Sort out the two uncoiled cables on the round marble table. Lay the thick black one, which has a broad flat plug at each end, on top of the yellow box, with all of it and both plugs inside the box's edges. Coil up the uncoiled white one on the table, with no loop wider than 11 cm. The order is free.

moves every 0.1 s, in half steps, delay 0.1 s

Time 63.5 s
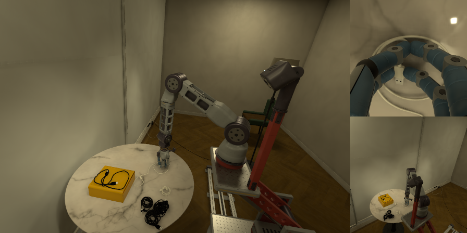C523 R500705495504600505541503409000t518497648i518509647m482499645r482472646e508547487

R500504502503600504500
R500504502503612504500
R502504502503614504500
R502504502501616504500
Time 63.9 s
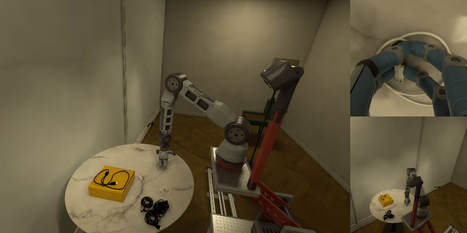C523 R500705495505600504469505405000t518497648i518508647m482499645r482472646e508547487

R500504500500616502500
R500504500500614502500
R498504500500614502500
R500504502502616502500
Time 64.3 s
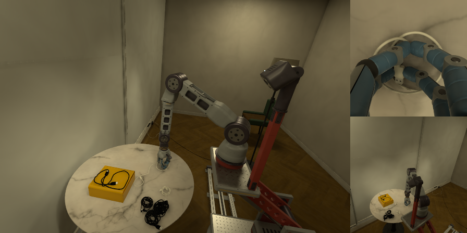C523 R500705495505600501410505457000t518497648i518508647m482499645r482472646e509548488

R498506502502592502500
R500506502500548502500
hold
hold
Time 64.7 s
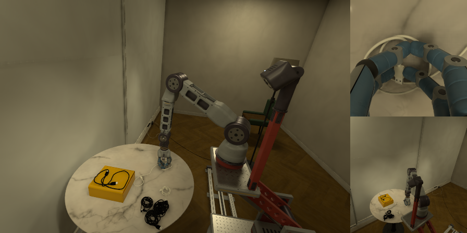C523 R500705495505600500400505498000t518497647i518508647m482499645r482472646e509548489

hold
hold
hold
Rt500503497i500494497m500501499r500504499
Rt500492499i500503499m500512501r500507500
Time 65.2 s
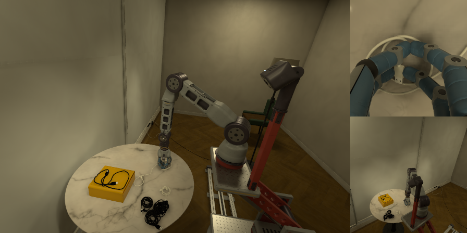C523 R500705495505600500400505497000t518497647i518508647m482499645r482472646e509548489

Rt500485500i500510500m500519502r500509501
Rt500484500i500511500m500519502
Rt500486500i500511501r500506500
Ri500509501m500510501r500504500
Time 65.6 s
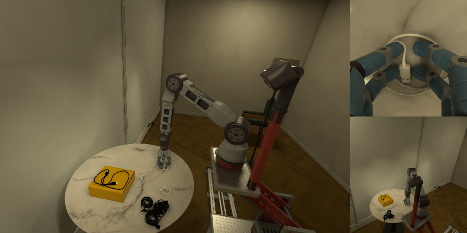C523 R500705495505600500400505498019t518481646i518516646m482515646r482479647e509548489

Rt500499500i500507501m500508501r500504500
Rt500501500i500503501m500503501r500502500
Rt500505499i500494499m500494499r500507498
Rt500508497i500488496m500487496r500512495
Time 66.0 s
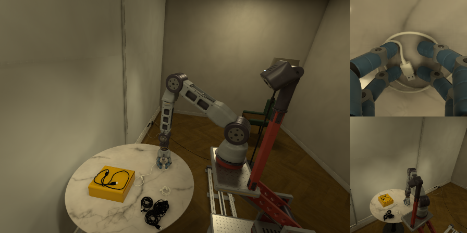C523 R500705495504600500400504498022t518480646i518518646m482518646r482483646e509548489

Rt500509497i500485495m500485495r500514494
Rt500498502i500505502m500505502r500495501
Rt500495503r500493502
R500500500m500507502r500493502
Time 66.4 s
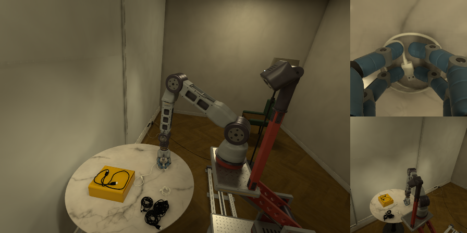C523 R500706495504600500400504498014t518483646i518514645m482515645r482483646e509548489

R500492500500500500500m500508503r500495502
R500480500500500502500t500499500i500505501m500507502r500498501
R500466500503500504500m500503501r500501500
R500458500i500501500m500498499r500502499
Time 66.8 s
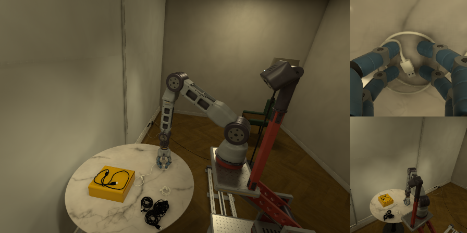C523 R500702495503600501400503498022t518481647i518519646m482522648r482479647e511544488

R502470500
R500486500
hold
hold
